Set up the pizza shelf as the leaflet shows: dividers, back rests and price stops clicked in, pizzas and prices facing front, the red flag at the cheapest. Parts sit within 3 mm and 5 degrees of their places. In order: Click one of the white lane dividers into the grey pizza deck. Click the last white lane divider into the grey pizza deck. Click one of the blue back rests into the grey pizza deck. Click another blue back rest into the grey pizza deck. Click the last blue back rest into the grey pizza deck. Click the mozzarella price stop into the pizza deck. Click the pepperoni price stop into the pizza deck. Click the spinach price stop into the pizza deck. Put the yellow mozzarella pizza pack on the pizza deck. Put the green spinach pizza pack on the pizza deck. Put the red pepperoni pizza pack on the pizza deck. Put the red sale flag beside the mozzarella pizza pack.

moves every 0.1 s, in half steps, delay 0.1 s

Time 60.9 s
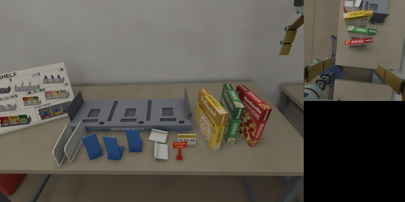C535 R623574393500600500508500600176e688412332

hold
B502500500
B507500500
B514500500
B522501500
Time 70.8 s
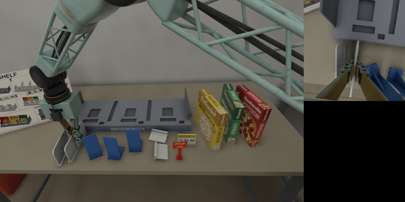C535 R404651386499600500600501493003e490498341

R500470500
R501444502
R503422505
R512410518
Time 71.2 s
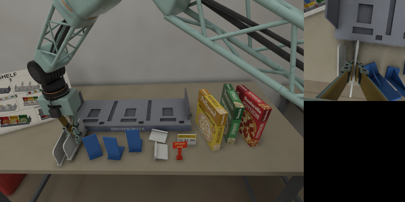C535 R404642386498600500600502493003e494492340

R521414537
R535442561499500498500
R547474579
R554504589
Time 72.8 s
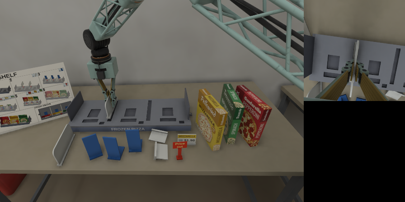C535 R436637440500600500600500495003e513495370

hold
R500502500
R499510498
R499520498501500502500
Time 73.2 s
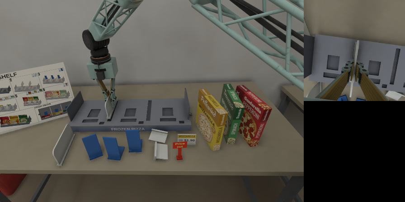C535 R436637440500600500600500495003e512496370

R499524498
R499522498
R499524498
R500526500500500500500
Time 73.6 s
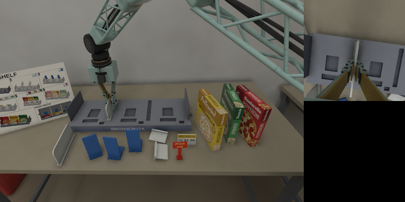C535 R436642440499600500600501495003e511498371

R500526500
R499532498
R499534498
R499532498
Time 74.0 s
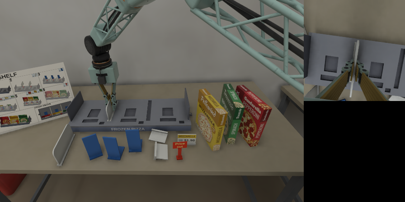C535 R436643440499600501600501495003e511498371

R499522498
R499512498
R499504498
R499498498
R499496498
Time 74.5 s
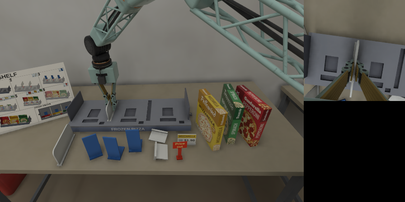C535 R436643440500600501600500495003e511498371

hold
hold
R499496498500500500522
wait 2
R500500500
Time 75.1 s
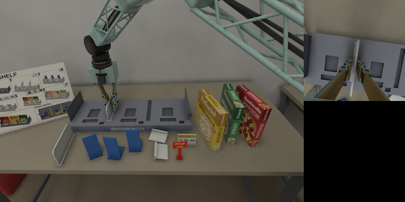C535 R436642439499600501600501495024e511497371

hold
hold
R500492500
R500480500
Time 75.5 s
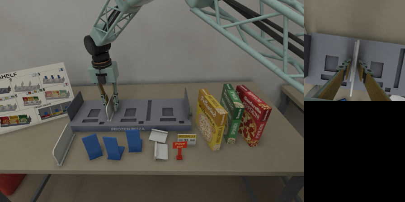C535 R436642439500600501600500495028e512497371

R500454500
R500428500
R498408497
R493402490
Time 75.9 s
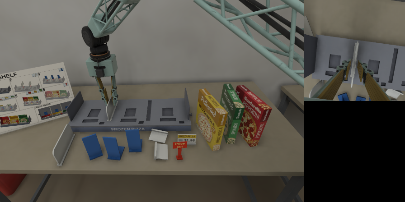C535 R436631439499600501600501495028e513492369

R479422473
R460456450499498498500
R443490428499496498500
R433510417499496498500
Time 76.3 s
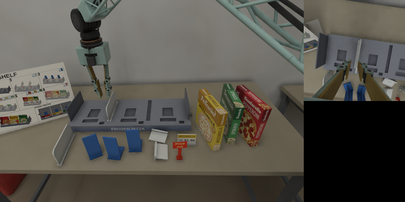C535 R428617430499600501600501497028e513485361

R433518413499496498500
R431522411499496498500
R431520411500496500500
R431518411498496501500
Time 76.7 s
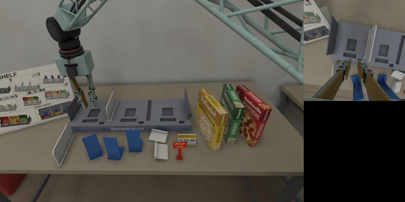C535 R414621411501600501600499499028e503488351

R433520413498496501500
R433520413498494501500
R434518415
R437516419499496503500
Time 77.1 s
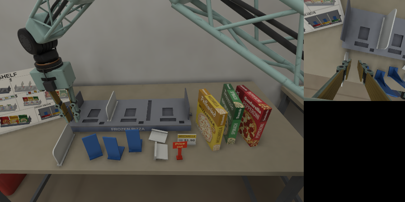C535 R401624395501600501600499503028e496491343

R450514435
R467508455
R481506476498500501500
hold
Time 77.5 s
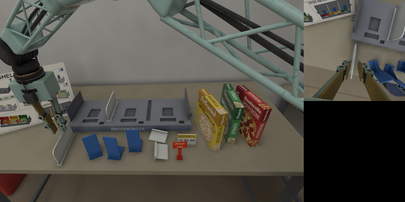C535 R392627382501600502600499504028e489495335

hold
hold
hold
R501512502498500501504
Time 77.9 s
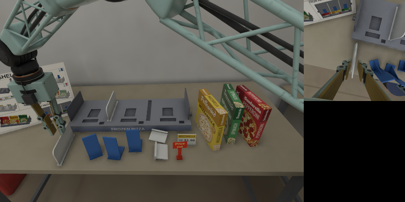C535 R391627382500600501600499504028e489496335

R502528503
R502558503498500501500
R500578500
R500582500499500503500
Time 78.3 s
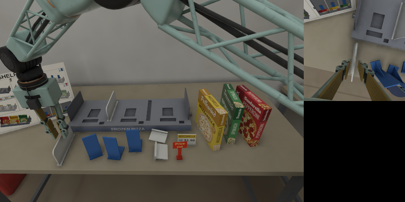C535 R392635382500600500600500504032e488498337

R500572500
R501552502
R500534500
R500516500
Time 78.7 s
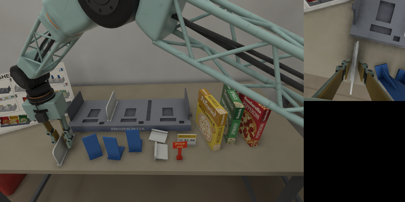C535 R392650382499600500600501504032e484506339

hold
hold
hold
hold
